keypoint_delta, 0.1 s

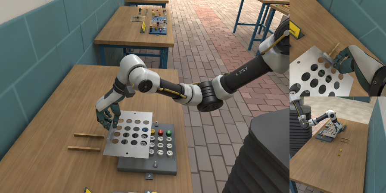R -106 506 539, 13 99 -8, -99 12 -10, 3, tips 17 37 124, 22 57 126, 6 55 125, -12 51 121, -28 52 109. Base. Camera 608, 1 58 82, 100 -2 0

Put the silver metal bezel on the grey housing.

R543501498500500497509499498t503544473i497474487m499487493r500495498l500500500
